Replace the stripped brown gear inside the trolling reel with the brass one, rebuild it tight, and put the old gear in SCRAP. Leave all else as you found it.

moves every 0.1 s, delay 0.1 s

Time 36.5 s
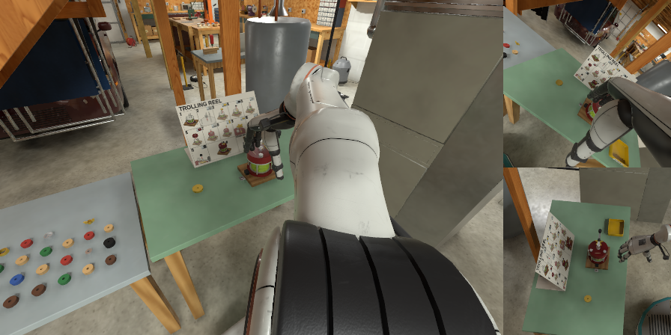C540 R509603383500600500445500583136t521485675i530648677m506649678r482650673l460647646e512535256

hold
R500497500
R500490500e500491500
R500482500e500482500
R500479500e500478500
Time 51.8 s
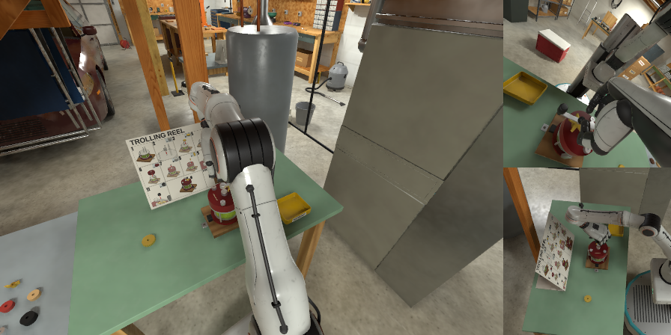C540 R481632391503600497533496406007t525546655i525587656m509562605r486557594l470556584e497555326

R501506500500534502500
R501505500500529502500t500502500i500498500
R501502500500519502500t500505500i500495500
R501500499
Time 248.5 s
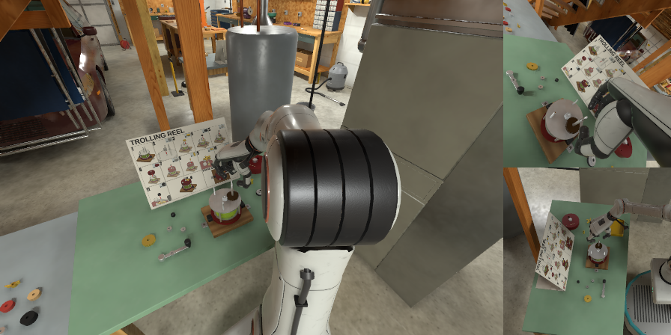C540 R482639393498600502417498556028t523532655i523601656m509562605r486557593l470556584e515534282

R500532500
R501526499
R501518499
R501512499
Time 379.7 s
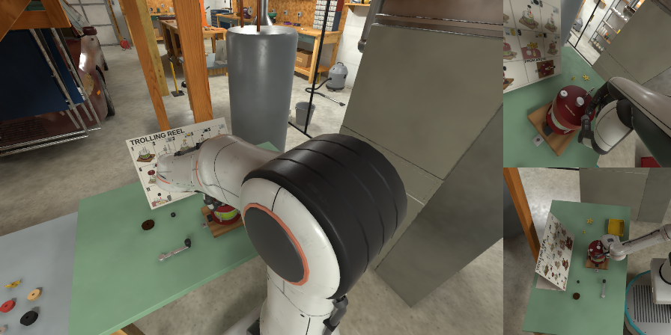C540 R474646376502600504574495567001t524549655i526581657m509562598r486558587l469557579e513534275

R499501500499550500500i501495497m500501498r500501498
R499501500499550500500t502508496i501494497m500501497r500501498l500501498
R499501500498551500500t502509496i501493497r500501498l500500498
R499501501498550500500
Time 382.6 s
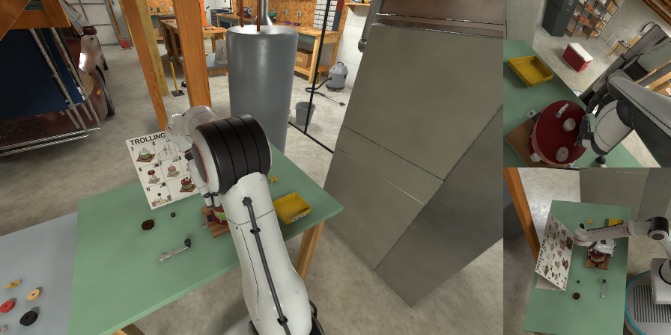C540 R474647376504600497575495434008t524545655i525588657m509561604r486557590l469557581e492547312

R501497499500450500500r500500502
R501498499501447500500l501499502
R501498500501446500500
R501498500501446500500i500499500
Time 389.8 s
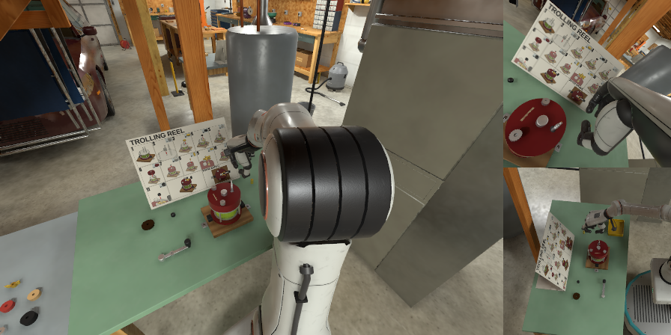C540 R489638409499600503448497585008t524546655i525588657m509562605r486557594l470556585e515535285

R512526527500475501500
R514532532500476501500
R515535535500482502500
R516536535500489501500
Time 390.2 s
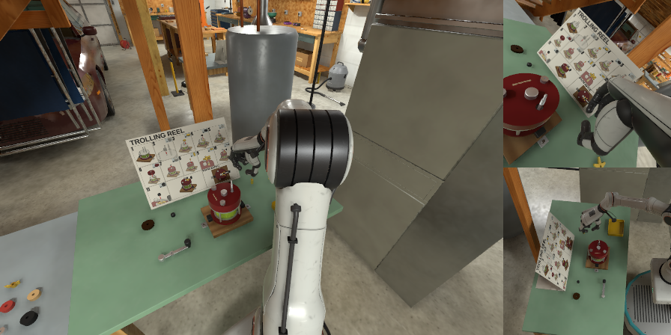C540 R493649420498600502420497560008t524546655i525588657m509562605r486557594l470556585e518542309

R516535533
R513529528501500501500
R509520520
R506511512
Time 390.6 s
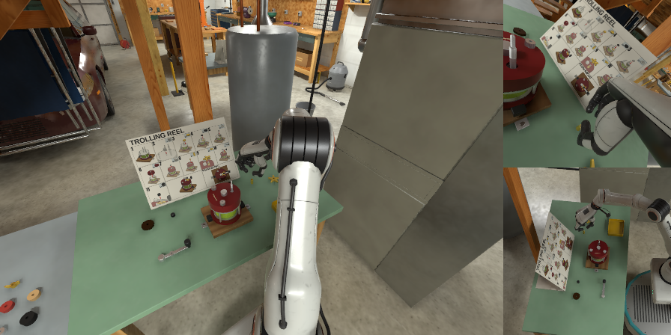C540 R499664434496600501414496552008t524546655i525588657m509562605r486557594l470556585e522555328

hold
R500499499
hold
hold
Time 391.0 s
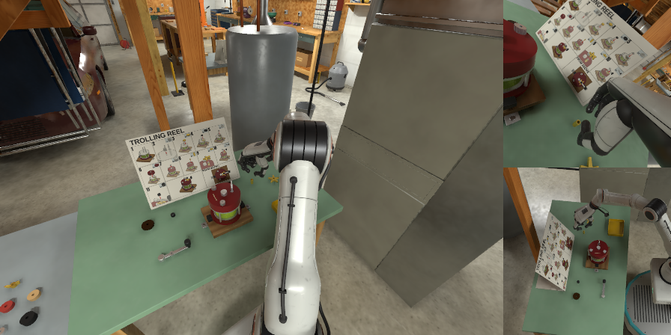C540 R501667438496600502415496552008t524546655i525588657m509562605r486557594l470556585e523558332

hold
hold
R500498499
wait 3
R500507499
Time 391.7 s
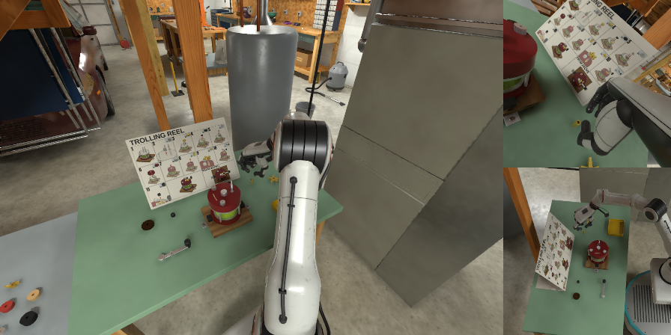C540 R501667438496600502415496552008t524546655i525588657m509562605r486557594l470556585e523557331

R499515498
R499522498500499499500
R500522499
R500517499
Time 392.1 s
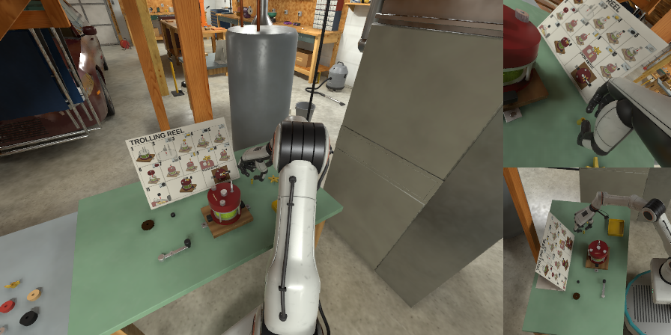C540 R501675438497600502414497552008t524546655i525588657m509562605r486557594l470556585e523559333

R500509498t501503500i500497500
R500503499t500505500i500495500
R501501499i500495500
R500500499t500503500i500494500
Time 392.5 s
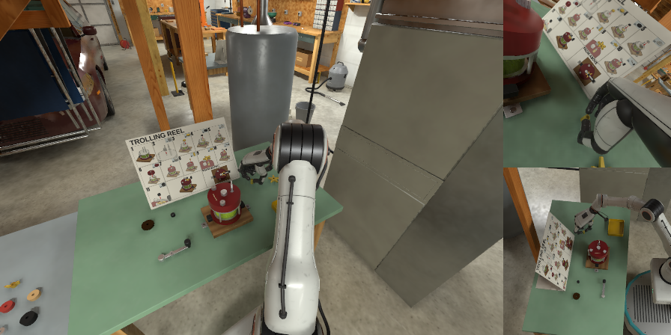C540 R501679438497600502414496552003t524549655i525585657m509562605r486557594l470556585e523562335

Rt500502500i500494500
Rt500499500i500494499
Rt501501499i501497498r500500499l500500499
Rt501505497i501496496m500500496r500500496l500500497
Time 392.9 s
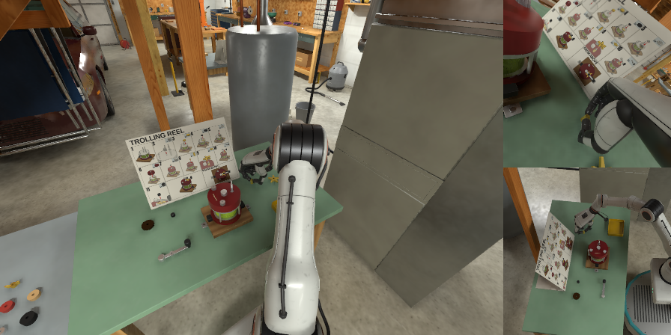C540 R501679438497600502414496552000t524549655i526580658m509562605r486557594l470556585e523562335

Rt501509496i501494496l501500496
Rm500500495r500500496l501501496
Rt501508497i501493497m500500495r500500496l501501496
Rt501506498i501494498r500500496
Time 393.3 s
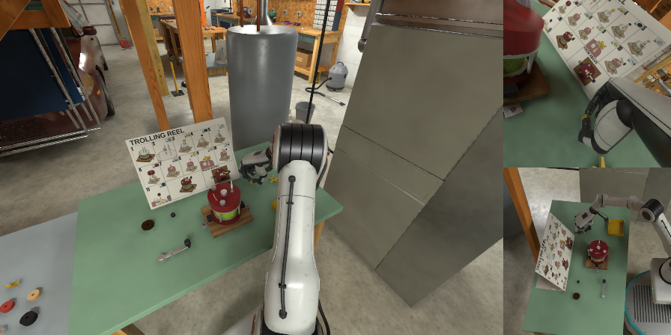C540 R501679438497600502414496552000t524551654i526580656m509562600r486557589l470556580e523562335

R500498499t501505498i501495498m500500496r500501496l501501497
R500497499m500500496r500501496l500501497
R500496499t501504498i501496498m500500496r500501496l500501497
R500495498m500500496r499501496l500501497
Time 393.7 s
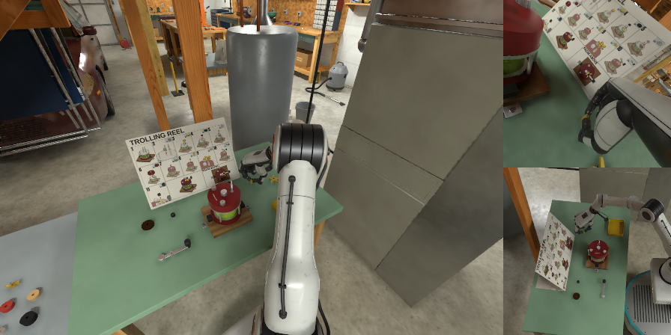C540 R501679438497600502414496552000t524551654i526580657m509562594r486557584l470558576e523561335

R498491493t500504499m500501496l500501497
R495484487500501500500t500503499r499502498l500501498
R491474479i500497499m500501499
R488467472r500502499
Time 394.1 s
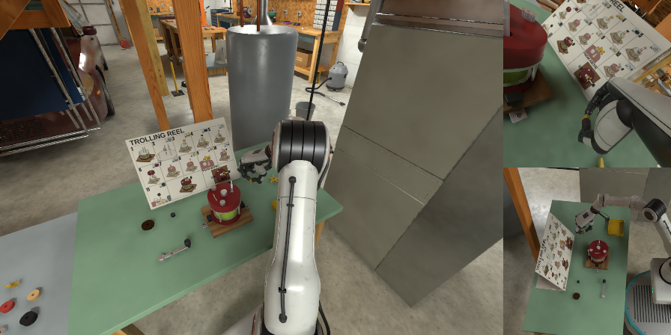C540 R499674434497600502415496552000t524550654i526580657m509563590r486559580l469559573e522558332

R487462468r500502500l500500501
R486461467499500500500
R485460466499501500500m500500501l501500501
R485459465
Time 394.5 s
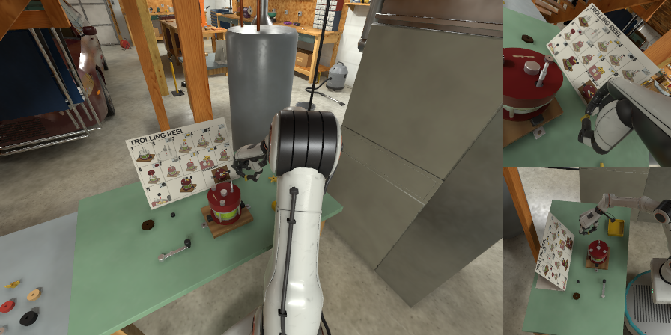C540 R493657421497600503415496553000t524550654i526580657m509563590r486561580l469559573e519546317

R486460466
R486461467498500501500
R486460466
R486462467498500500500
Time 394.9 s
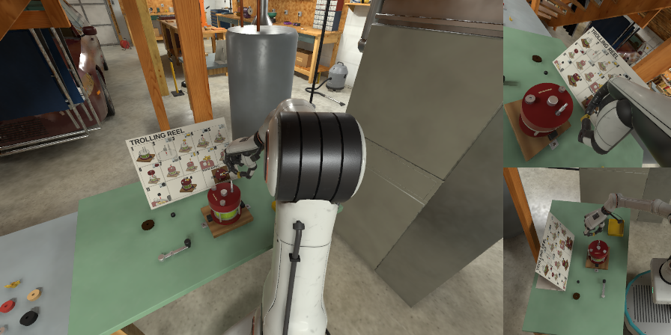C540 R487640407497600504416495554000t524551654i526580657m509563591r486561580l469559573e516538297

R486467468
R489476472499501500500r500500501
R493495483
R497510494
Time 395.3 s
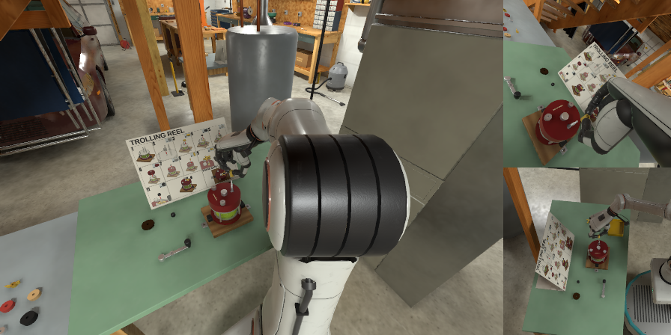C540 R482627394497600504417495555000t524551654i526580657m509563591r486561581l469559573e515534280

R500511500498499500500
R501504500
hold
hold
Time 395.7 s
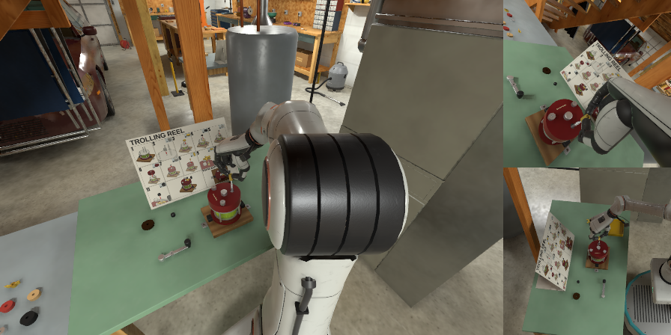C540 R482631393497600502416496555000t524551654i526580657m509563591r486561581l469559574e515534280

hold
hold
hold
R500500500
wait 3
R501503500
R501506500
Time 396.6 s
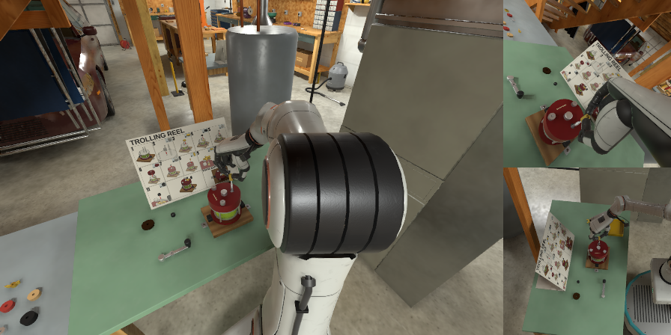C540 R482631394497600502416496555000t524551654i526580657m509563591r486561581l469559574e515534280

R501507500500501501500
R500507499
R500508499
R500509500
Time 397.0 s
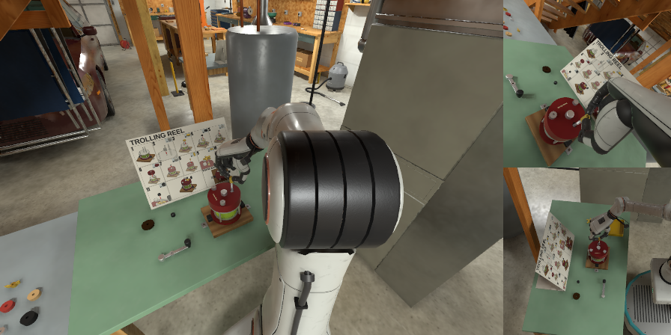C540 R482635394496600502417496555000t524551654i526580657m509563591r486561581l469559574e515534281

R500508500
R500506499
hold
hold
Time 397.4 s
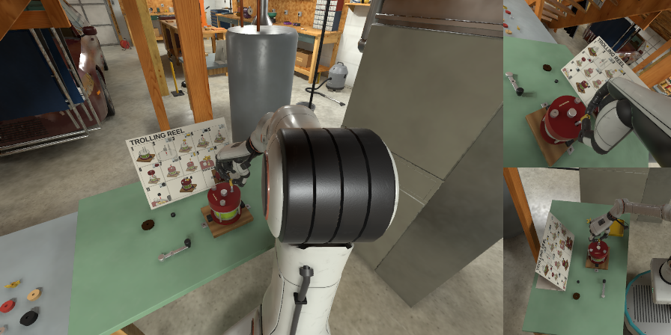C540 R482638394496600502417496555000t524551654i526580657m509563591r486561581l469559574e515535283

hold
R500507500499500499500
R500514500497500499500
R500516499497500500500
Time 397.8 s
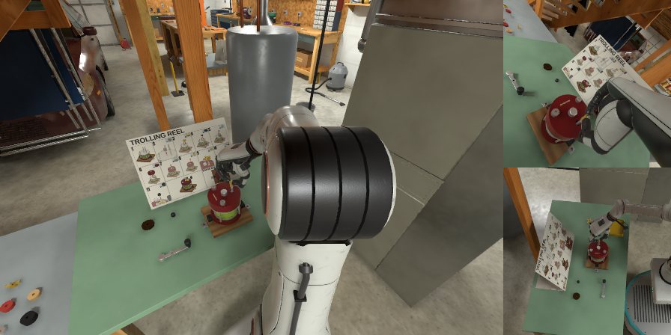C540 R482640394497600501417497555000t524551654i526580657m509563591r486561581l469559574e515535283

R500513499498500500500
R500510499
R500507499
R500505499500500500500
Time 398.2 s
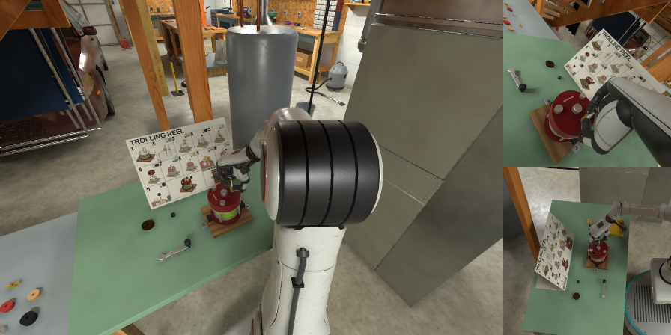C540 R482646393497600498417499555000t524551654i526580657m509563591r486561581l469559574e515535288

R500505499
hold
hold
hold
R500501499t501503499i500498499
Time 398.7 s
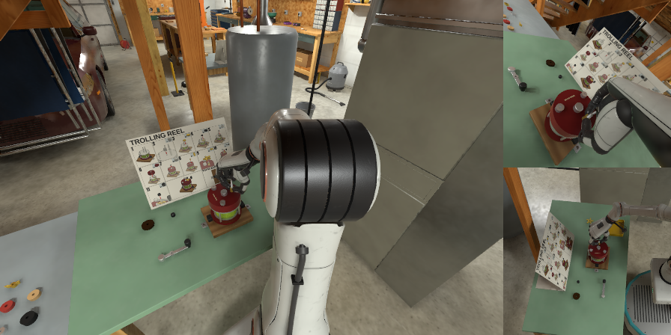C540 R482648393497600498417499555000t524551654i526580657m509563591r486561581l469559574e515536289

Rt500501500i500499500
Rt500499500i500501500
Rt500498500i500501500
Rt500498500i500502500
Rt500498500i499503500
R500499500t500496500i499506500m500499502r500499502l500499502
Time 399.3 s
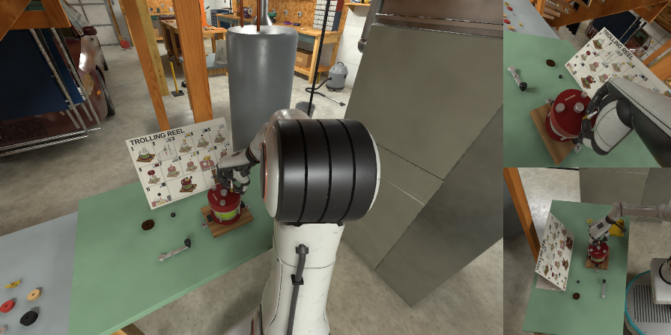C540 R482648393497600498417499555003t524548654i526582657m509563591r486561581l469559574e515536289

Rm500499508r500498506l501497504
Rt501499500m500498510r500499505l500499503
Rm500500509r499500505l501497505
R500498499t501499500i500502499m500500506r499501504l501497504
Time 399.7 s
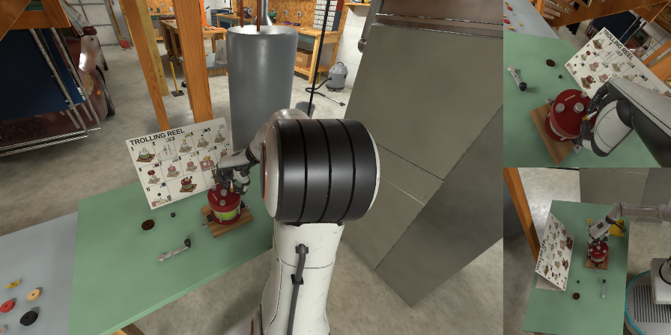C540 R481648393497600498417499555008t524545654i525588657m509562598r486559586l469557577e515536289

R500491499t499493500i499507499r500500503l501498504
R500482500t499487502i499512499m499500503r500500503l501500503
R500473500t499488502i499510500r500499502
R502469501t499494500r500499502l500501502
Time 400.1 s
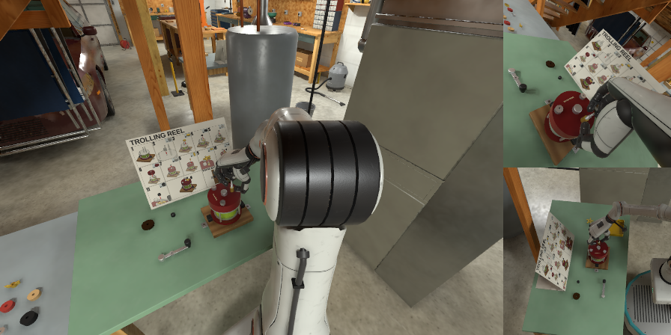C540 R481644393497600498417499555018t524539655i524595656m509562604r486559591l470554582e515535287

R506473505500498500500t500498499
R512481513500496500500t500500499r500499501
R521500524500495500500r500499501
R528518531500494500500r500499501
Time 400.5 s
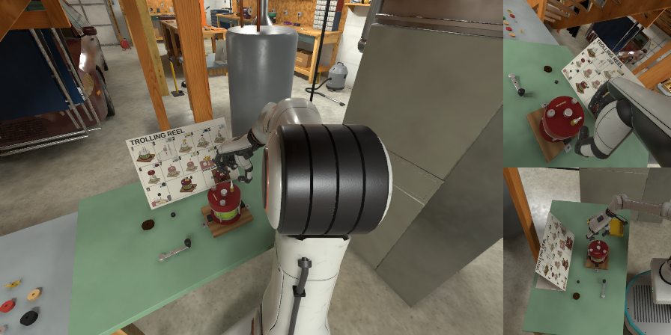C540 R484633396497600499415498553027t523532655i524600656m508562606r486558593l470555584e515535286

R530527534500493500500
R530527534500493500500
R530527533501493500500
R530526533502493500500
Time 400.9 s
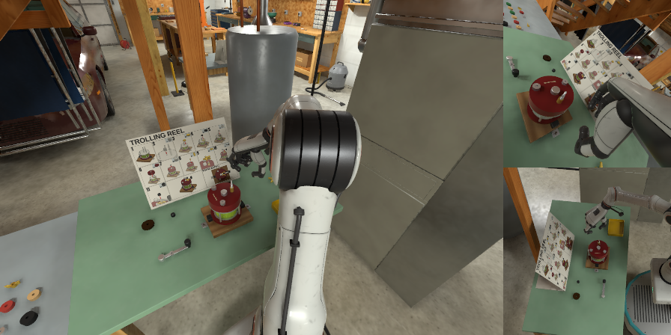C540 R497643411497600498410499544027t523532655i524600656m508562606r486557594l470555584e519541306

R530525533502493500500
R530526533502493500500
R530526533502493500500
R530526533501493500500
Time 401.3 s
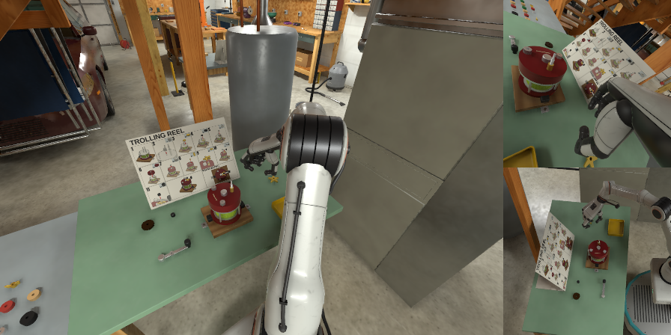C540 R510655425497600499406497533027t523532655i524600656m508562606r486557594l470555584e526553325

R529525532501493500500
R526523529502494499500
R520516521502496499500
R514510514502497500500
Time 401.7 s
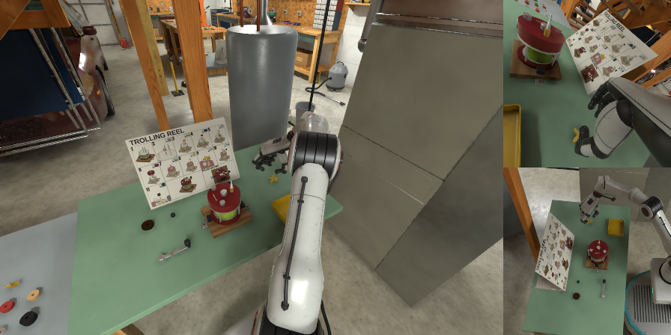C540 R522666439496600499403497523027t523532655i524600656m508562606r486557594l470555584e533571341

R506504507
R501500501501500499500
hold
hold
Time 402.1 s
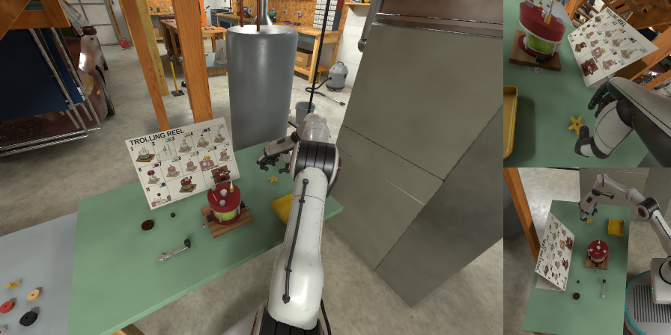C540 R526669443496600500402496520027t523532655i524600656m508562606r486557594l470555584e535578345

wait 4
R499498499
hold
hold
hold
R500507498
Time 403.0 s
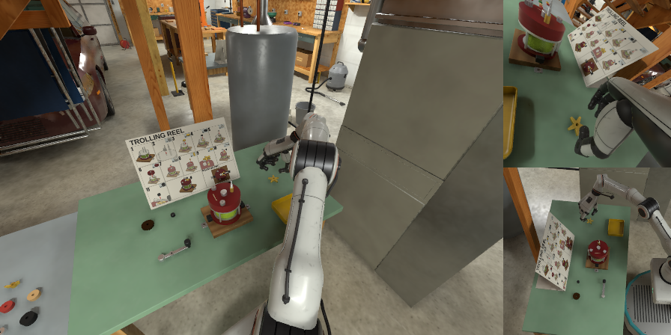C540 R526669444497600500402497520027t523532655i524600656m508562606r486557594l470555584e535578345

R500516498
R500522498
R500521499501499500500
R499516499
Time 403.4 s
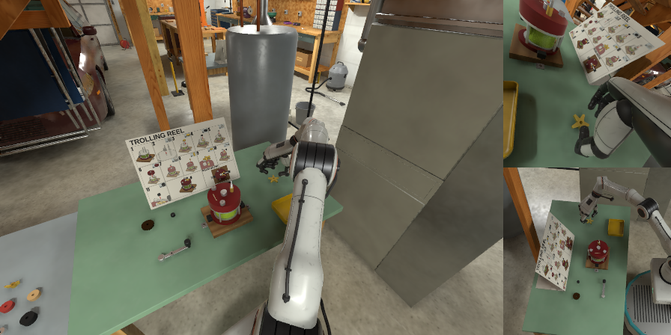C540 R526675443497600500402497520027t523532655i524600656m508562606r486557594l470555584e535580346

R499509499t501505500i500497500
R500503499t501507500i500495500
hold
R500499499i500495500
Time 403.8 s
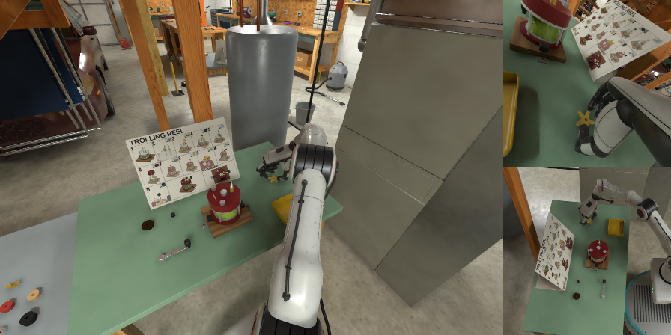C540 R526681443497600501402497519022t524536655i524598656m508562606r486557594l470555584e536582348

Rt499497500i500499500
Rt500501499i501497499m500500499r500500499l501500499
Rt500504498i501495498m501500496r500500496l501501497
Rt500504499m501500495r500500496l501501496
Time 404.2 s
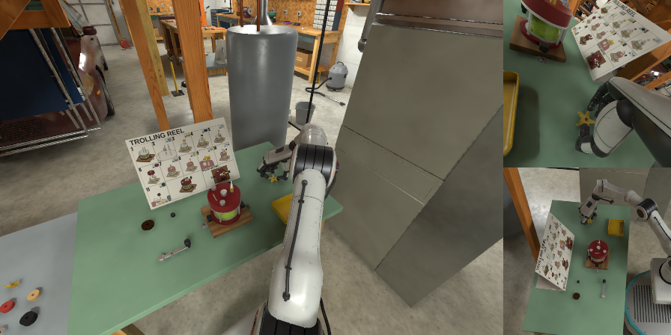C540 R526681443497600501402497519020t524537655i524595656m508561605r486557593l470555584e536582348

Rt500504499m500500495r500500496l501500496
Rt500505499i500495499m500500496r500500496l500501497
Ri501494498m500500496r500501496l500501497
Rt501507498m500500496r500501497l500501497
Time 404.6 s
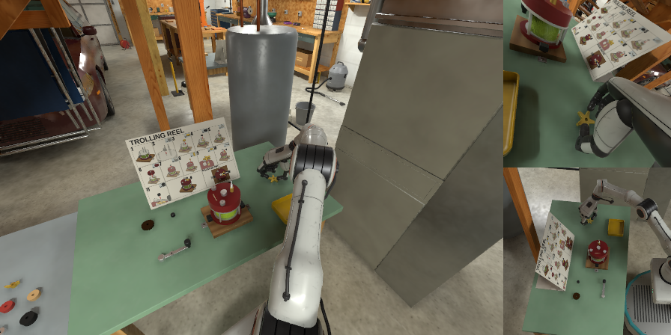C540 R526681443497600501402497519019t524537655i524595656m509562598r486557587l470557579e536582348

Ri501493498m500501496r500501497l500501497
R500498498
Rt500509497i501492497m500501497r500501497l500501498
R500497499
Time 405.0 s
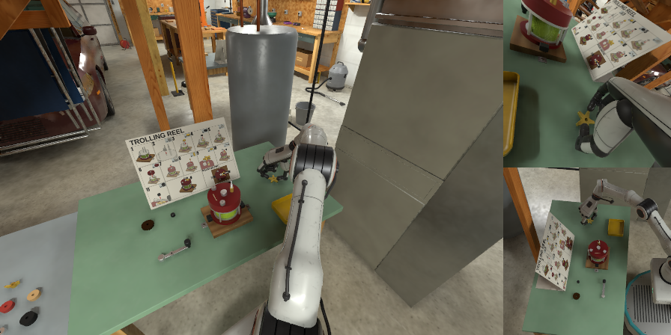C540 R526681443497600501402497519020t524537655i524595657m509563594r486558584l469558575e536582347

R500496499t500510497i501491497m500501497r500501497l500501498
R499494499
R499488498m500501498r499502498
R498481496
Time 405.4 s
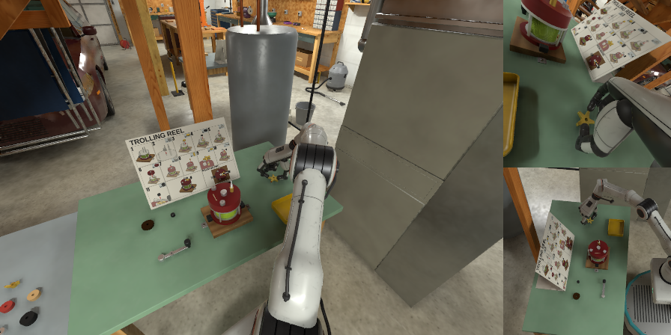C540 R526679443497600501402497519020t524538655i524595657m509564590r486559581l469559573e536581347

R491473489
R482468480499501500500
R477465474
R475464471
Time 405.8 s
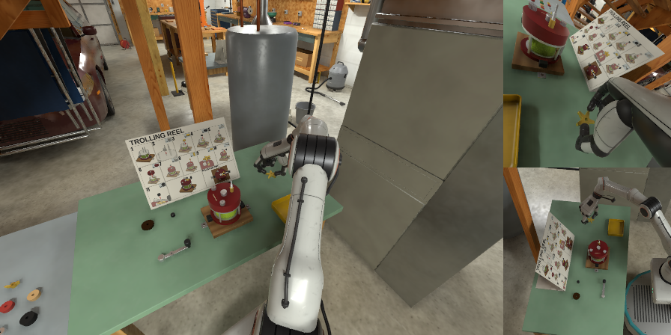C540 R521667438497600501402497520020t524538655i524595657m509564590r485561580l469559573e533572342

R474465470
R473465470
R474465470499501500500
R474464470
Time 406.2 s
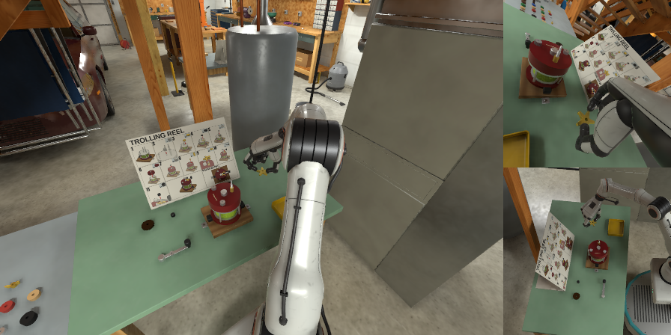C540 R509652425497600501402497520020t524538655i524595657m509564590r485561580l469559573e527556328

R474465470
R474465471499500501500
R474464470499501501500
R473465469
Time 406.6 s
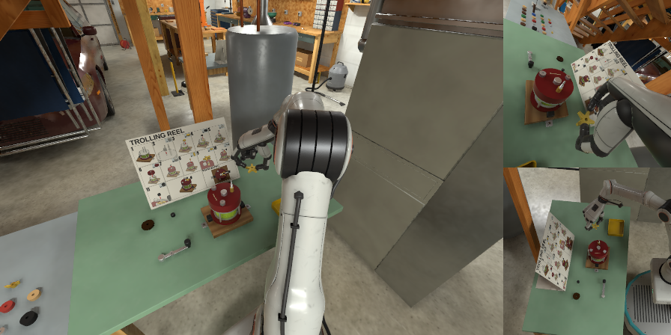C540 R498637413497600502402497522020t524538655i524595657m509564590r485561580l469559573e521544313

R472472468
R471480467
R472493469499501501500
R476506473
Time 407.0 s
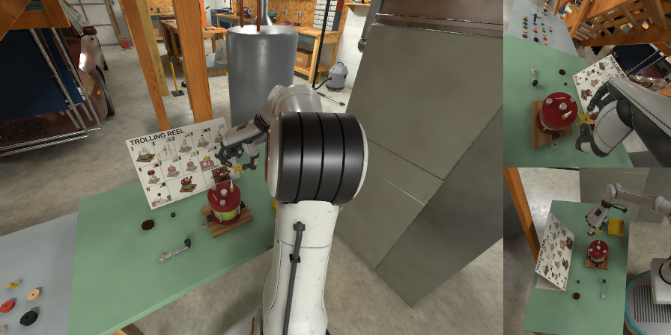C540 R485626399497600502403497523020t524538655i524595657m509564590r485561580l469559573e517537297

R485515483
R495516494
R500510500
R501503500
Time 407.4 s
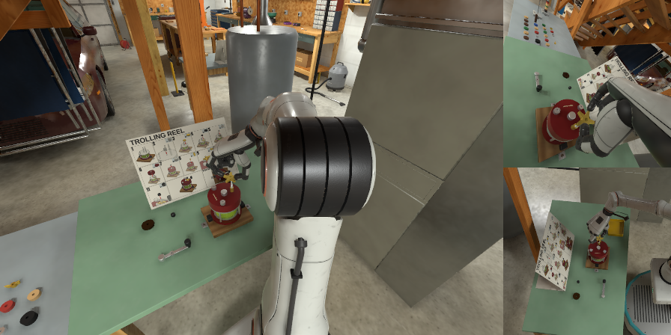C540 R480632393497600501403497523020t524538655i524595657m509564590r485561580l469559573e515536291

hold
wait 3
R501499500
hold
hold
